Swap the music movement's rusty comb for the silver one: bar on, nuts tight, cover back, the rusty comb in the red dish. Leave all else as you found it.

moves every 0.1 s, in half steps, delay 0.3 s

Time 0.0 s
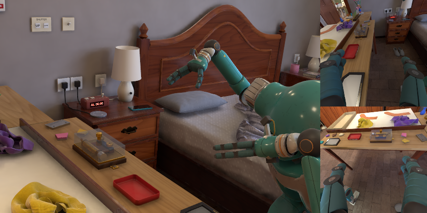C518 R534602640448556435426508567126t500425646i512574647m488574647e615623683 L564615505437542565576516563126t500575645i512426647m488426647e627657447

hold
R500496500 L500494500e508490490
R500484500e489496499 L500482500e519466472
R502470501e481490499 L500470500e527446464
R502458501499500502500e482478501 L502456499499500502500e526432466
R500448500e482466503 L502444499e520424468
R500448500e482464503 L501448502e518428474
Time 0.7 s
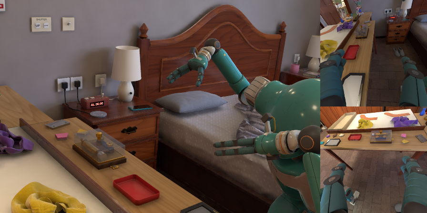C518 R534599640448556435426508567126t500425646i512574647m488574647e614623683 L564612505437542565576517563126t500575645i512426647m488426647e628653444

R500454500e486466502 L500456500e519438485
R500460500e490468501 L500460500e520446490
R502460501e492468500 L500458500e521444492
R502462501e492470500 L500460500e524444496
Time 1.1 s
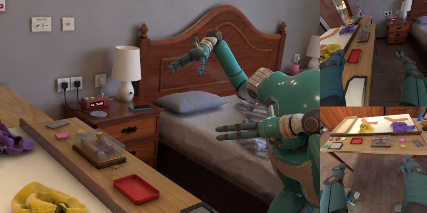C518 R534588640447555435426508567126t500425646i512574647m488574647e610616684 L564600505436542564575518563126t500575645i512426647m488426647e633637437

R500458500e490466501 L500458500e526440495
R500456500500500500500e490464503 L500456500e528436495
R500460500e492466502 L502460499e532438495
R498468499e492470500 L500468500e535442499
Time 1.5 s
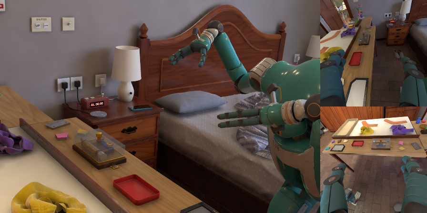C518 R534579641447555435426508567126t500425646i512574647m488574647e607609684 L564591505436542565576518563126t500575645i512426647m488426647e637624435

R498480499501500498500e496476499 L498482501e540450504
R498496499e495488497 L497500497501500498500e531470500
R498504499501500498500e496500499 L499508498e514490496
Le499500496
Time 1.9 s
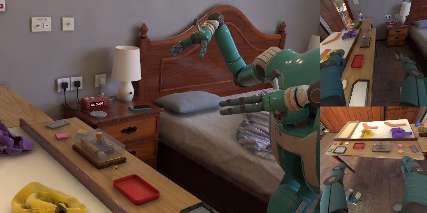C518 R534570640448555435426508566126t500425646i512574647m488574647e605601684 L564583505436542565576518563126t500575645i512426647m488426647e644610434

hold
L500494500
hold
B500498501
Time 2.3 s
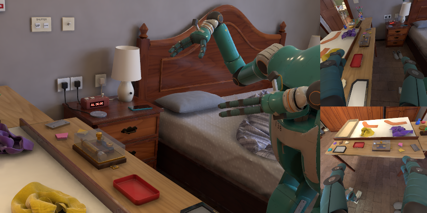C518 R534571640449556435426509567126t500425646i512574647m488574647e605600684 L564584505437542565576516563126t500575645i512426647m488426647e648607434

B501495502
B503491503
B504487504
B505483506
B505479507
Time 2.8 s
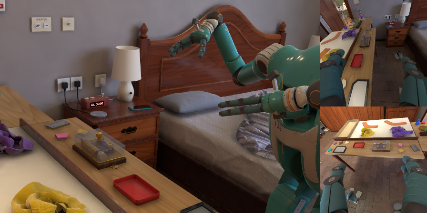C518 R533570640449556435426508566126t500425646i512574647m488574647e604600685 L564584505437542565576517563126t500575645i512426647m488426647e648607435

B506476508
B507473509
B509470511
B509468512
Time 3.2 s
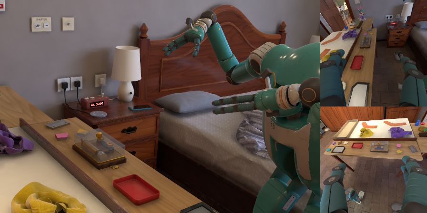C518 R527570644450556434425508565126t500425646i512574647m488574647e596600689 L559584509435542564575517565126t500575645i512426647m488426647e645607440

B509467512
B510465512
B510463513
B510463513
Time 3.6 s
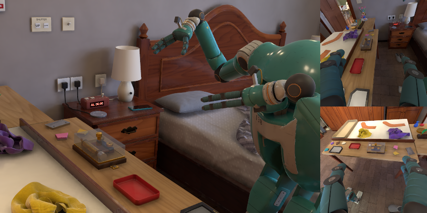C518 R515570650452556433422509563126t500425646i512574647m488574647e583600697 L552584516433542562572517567126t500575645i512426647m488426647e639607450

B510463513
B511463513
B510464513
B510465512
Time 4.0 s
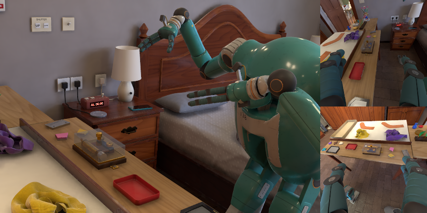C518 R500571657455556431420509560126t500425646i512574647m488574647e566600707 L542584525431542559570517570126t500575645i512426647m488426647e632607462

B509466512
B509469511
B508471510
B507474509
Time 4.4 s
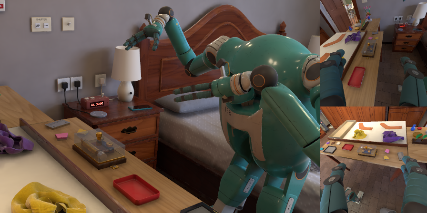C518 R484571663457556429418509556126t500425646i512574647m488574647e549600716 L532584532429542556567517572126t500575645i512426647m488426647e624607473

B506477508
B505480507
B504484506
B504487504
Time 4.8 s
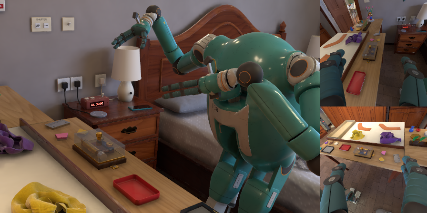C518 R472571667460556428416509554126t500425646i512574647m488574647e534600722 L523584539427542554565517575126t500575645i512426647m488426647e618607482

B503491503
hold
hold
hold
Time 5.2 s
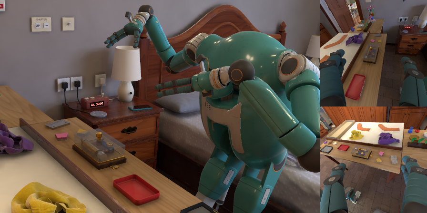C518 R465571670461556427415509552126t500425646i512574647m488574647e526600726 L519584542426542552563517576126t500575645i512426647m488426647e614607488

hold
hold
hold
hold
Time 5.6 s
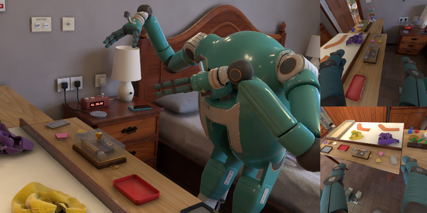C518 R464570670461556427415508552126t500425646i512574647m488574647e525600726 L518584542426542552563517576126t500575645i512426647m488426647e613607488

hold
R498506486502502499500t500508500i500492500m500492500
R497512468503502497500t500512500i500488500m500488500
R496522441505504496500t500511500i500489500m500489500
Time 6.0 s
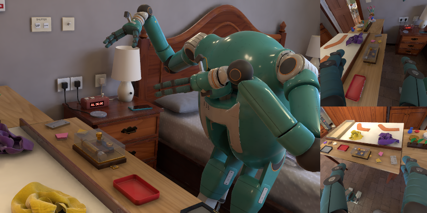C518 R464570670461556427415509552126t500425646i512574647m488574647e525600726 L518584542426542552563517576126t500575645i512426647m488426647e613607488

R494532417509506495500t500509499i500490499m500490499
R495538396511508493500t500507500i500489500m500489500
R493542384511510493500t500506500i500489500m500489500
R492546380511510493500t500506500i500488500m500488500
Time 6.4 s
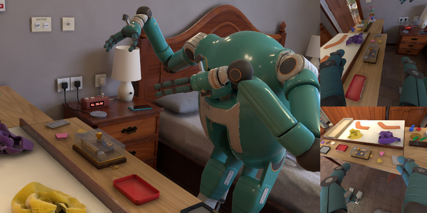C518 R463574660460559430417509554108t500437646i512562647m488562647e524600726 L518584542426542552563517576126t500575645i512426647m488426647e613607488

R493546382511510493500t500507500i500489500m500489500
R493544384511510493500t500507500i500489500m500489500
R494542386511508495500t500508500i500488500m500488500
R494538402509508495500t500508500i500488500m500488500
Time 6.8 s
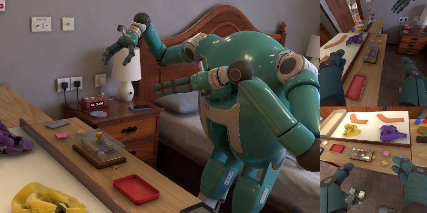C518 R462584635459568439421508561087t500444646i512549647m488549647e514592725 L518584542426542552563517576126t500575645i512426647m488426647e613606488

R496532422505508496500t500509500i500488500m500488500
R496528431505506496500t500509500i500490500m500490500
R497524443505504496500t500509500i500495500m500495500
R495518460504504499500t500511500i500496500m500496500
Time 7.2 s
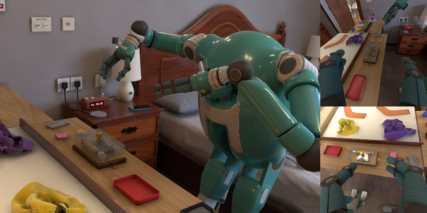C518 R461593615459573446425506566068t500452646i512537647m488537647e495569718 L518584542426542552563517576126t500575645i512426647m488426647e613606488

R495516466502504499500t500512500
R495516468502504499500t500509498i500491498m500491498
R499518465503504497500t500502500i500499500m500499500
R497522459503504497500t500502500
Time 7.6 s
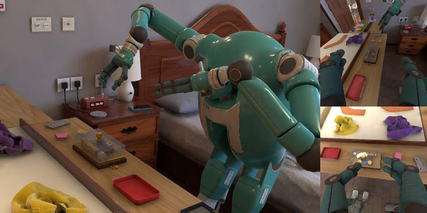C518 R460599602458576451428504570046t500465646i512528647m488528647e489539705 L518584542426542552563517576126t500575645i512426647m488426647e613606488

R496538441506504498500
R497554428509506495500i500502500m500502500e467486372
R500564432509508495500e456526392
R498564449505508496500e457546425
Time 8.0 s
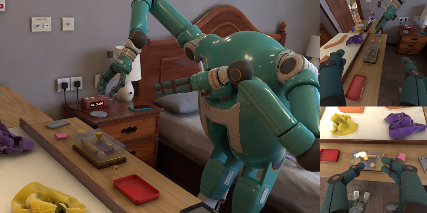C518 R459603594457578455431503572038t500470646i512526647m488526647e490518686 L518584542426542552563517576126t500575645i512426647m488426647e613606488

R498550469503506497500e468542457
R500528484502504499500e478536479
R500514494
R499502498500500500500
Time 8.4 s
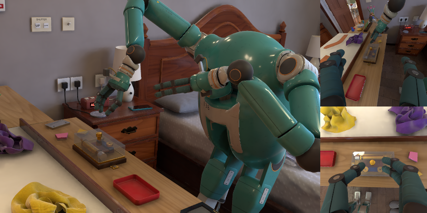C518 R459617581457582463435501576038t500472646i512527647m488527647e482520662 L518583542426542552563517576126t500575645i512426647m488426647e613607488

hold
hold
hold
hold
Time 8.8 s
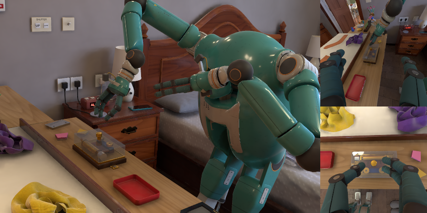C518 R459620579457583464436500577038t500472646i512527647m488527647e479525659 L518583542426542552563517576126t500575645i512426647m488426647e613607488

R497498503500502500500
R493494506497506497500
R486488510495512495500
R481484513492518492500
R478478518489522489500
R475472523484528486500e509494539
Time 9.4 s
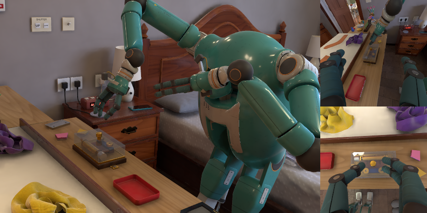C518 R458619580457583464439502579038t500472646i512527647m488527647e479525660 L518584542426542552563517576126t500575645i512426647m488426647e613607488

R470468527481534484500e510494545
R469466529478536481500e510500551
R469462531473540476500e512504559
R470456533467544472500e516506566
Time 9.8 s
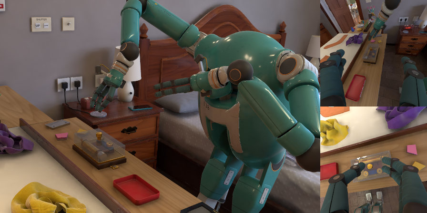C518 R452613585457583464456516588038t500472646i512527647m488527647e480524667 L518584542426542552563517576126t500575645i512426647m488426647e613607488

R472456535464546468500e516514568
R473452532460548465500e517522572
R477450531454550461500e518532574
R479448529451548455500e518542574
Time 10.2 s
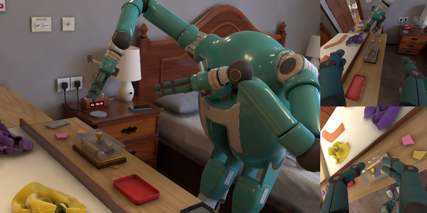C518 R446605591461582459490541591038t500472646i512527647m488527647e483525680 L518584542426542552563517576126t500575645i512426647m488426647e613607488

R481452528451544457500e521550569
R481480538473526476500e517544554
R485510545499506498500e510538539
R489524544510496508500e506536529
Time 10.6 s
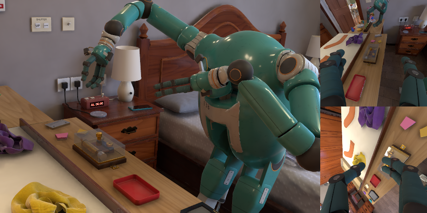C518 R441593597468576443538565566038t500472646i512527647m488527647e487532696 L518584542426542552563517576126t500575645i512426647m488426647e613606488

R493534537515492508500e500540525
R498536530515488510500e496544518
R502538522518486512500e493544512
R506542513518484512500e491542506
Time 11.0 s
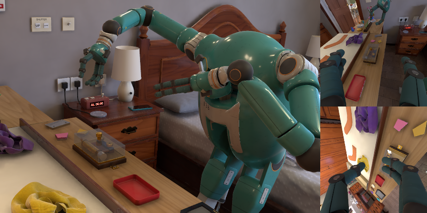C518 R438596607468576443544565562038t500472646i512527647m488527647e489541706 L518584542426542552563517576126t500575645i512426647m488426647e613607488

R509542504520480511500e485542498
R511542495520478511500e481544493
R514536484518476514500e478542487
R519540478518476512500e476544480 Le498504499
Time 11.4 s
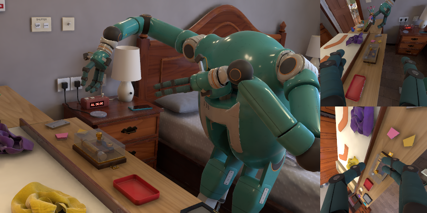C518 R439605611468580449530559575038t500472646i512527647m488527647e488551709 L518584542426542552563516576126t500575645i512426647m488426647e613606488

R519530472516474512500e474540474
R522526467516472514500e473534470 Le505496503
R525528462518470514500e472530464
R524516458517470516500e471524462
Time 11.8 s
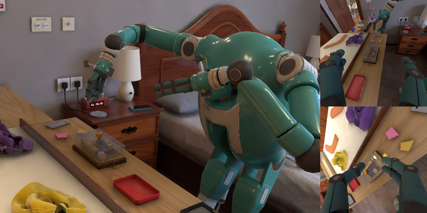C518 R442612608469583454512552585038t500472646i512527647m488527647e483561706 L518584542426542552563517576126t500575645i512426647m488426647e613607488

R524520458517472516500e470524458
R522512459515472517500e473514455
R522502459515472519500e475506455
R523506463515474517500e477508452
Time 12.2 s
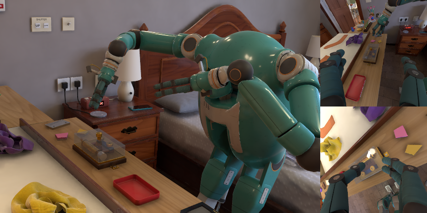C518 R448617600469585458487540591038t500472646i512527647m488527647e477568698 L518584542426542552563517576126t500575645i512426647m488426647e613606488

R521504463515474517500e477504461
R520498466513476517500e479498462
R519496470511480518500e484496463
R515494473511482516500e486496464
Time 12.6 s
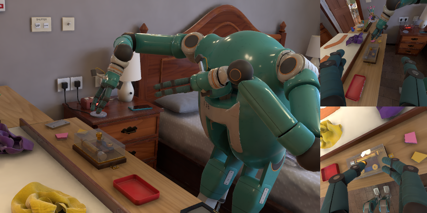C518 R453620590466586462460524589038t500472646i512527647m488527647e471570688 L518584542426542552563517576126t500575645i512426647m488426647e614606488

R512496476510482514500e487494468
R511498480509484512500e489494474
R510494483507488511500e492494477
R509494487505492509500e493494483
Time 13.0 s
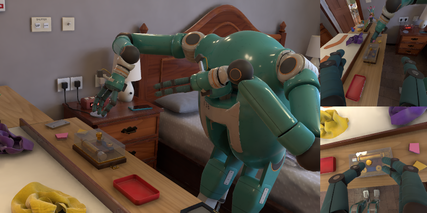C518 R457618583461584463444510583038t500472646i512527647m488527647e468570680 L518583542426542552563517576126t500575645i512426647m488426647e613606488

R506496492504494507500
R502498493503496503500
R501498496
R500502500500498500500
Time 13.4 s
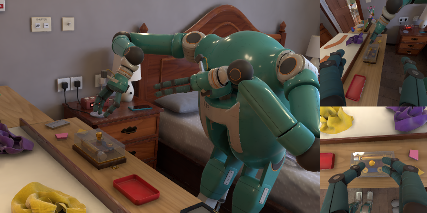C518 R459618580457583464437501578038t500472646i512527647m488527647e466568674 L518584542426542552563517576126t500575645i512426647m488426647e613606488

hold
hold
hold
R499512496t500503500i500498500m500498500
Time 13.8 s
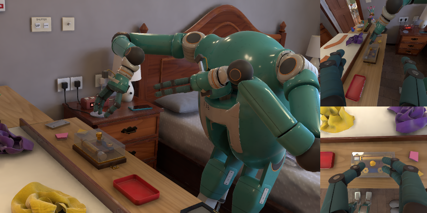C518 R459617580457583464435500576038t500472646i512527647m488527647e465568673 L518584542426542552563517576126t500575645i512426647m488426647e613607488

R498528492t500508498i500494499m500494499
R497548488t500504499i500497499m500497499
R496560486t500499500i500500501m500500501
R497562490500502500500i500502501m500502501
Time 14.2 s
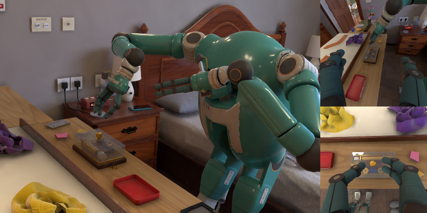C518 R459619579457583464435500576036t500473646i512526647m488526647e465569673 L518584542426542552563517576126t500575645i512426647m488426647e613607488

R498554494
R499544498
R500534500
R500516500
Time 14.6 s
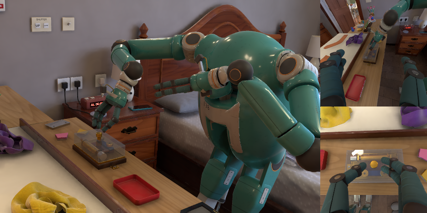C518 R458632577457583464436500577034t500474645i512525647m488525647e465577670 L518584542426542552563517576126t500575645i512426647m488426647e613607488

R500506500
Rt500505500i500494500m500495500
hold
hold
